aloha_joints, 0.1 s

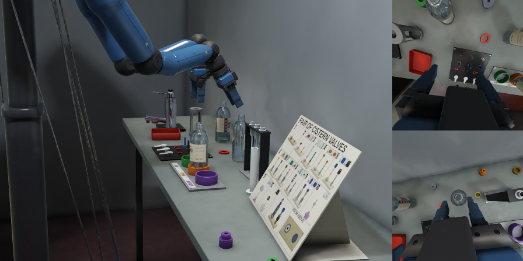R joints -36 34 65 -18 -74 37, 643 106 1050, 50 0 -86, 0 -100 0, 47. L joints 14 22 87 0 -109 -14, 551 330 1035, 0 0 -100, 0 -100 0, 94. Torso joints 845. Base. Camera -9 -1713 1383, 26 94 -23, 97 -26 2
[0.238, 0.392, 1.518, 0.000, -1.910, -0.238, 1.00, -0.621, 0.598, 1.130, -0.312, -1.298, 0.640, 0.49, 0.845, 0.000, 0.000, 0.000]

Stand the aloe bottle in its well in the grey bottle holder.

[0.238, 0.394, 1.515, 0.000, -1.909, -0.238, 1.00, -0.609, 0.633, 1.013, -0.305, -1.222, 0.644, 0.49, 0.845, 0.000, 0.000, 0.000]
